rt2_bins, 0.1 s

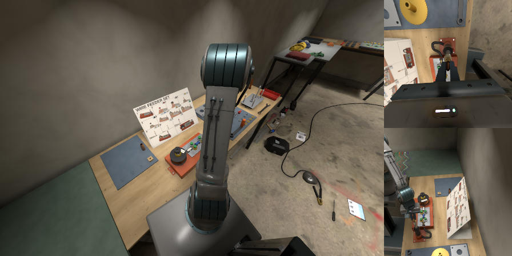R 393 -352 261, 0 0 -100, -97 -24 0, 9. Base. Camera -9 107 765, 57 -36 -73, -54 -84 0

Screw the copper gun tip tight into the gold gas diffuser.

0 128 128 128 128 128 115 242 128 128 128
